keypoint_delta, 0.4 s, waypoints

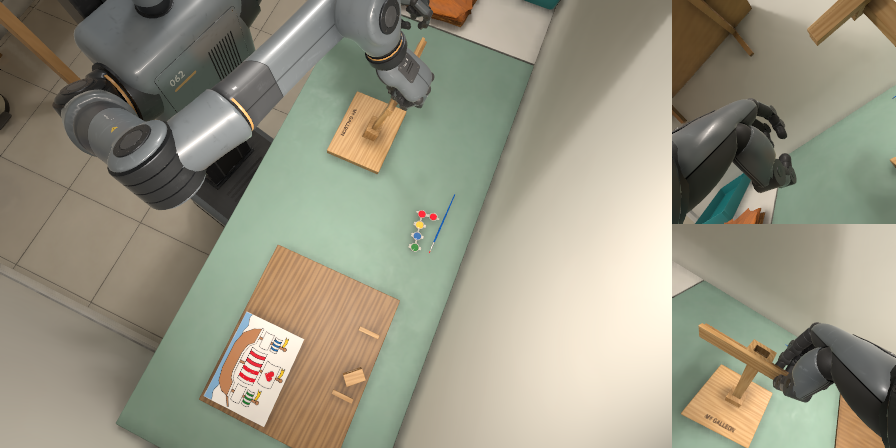R 131 616 433, -11 97 23, 90 20 -40, 7, tips 17 35 123, 24 58 125, 6 58 124, -14 43 56. L 204 724 689, 54 82 -22, -75 58 31, 11, tips 17 -27 107, 26 -66 109, 6 -44 75, -13 -40 67. Camera 1654, 1 97 26, 100 -1 0

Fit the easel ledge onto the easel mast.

R466650515507502497494499502t505533484i498479490m500485492r500500500 L500500500t501499500i500500501m500500500r500500500
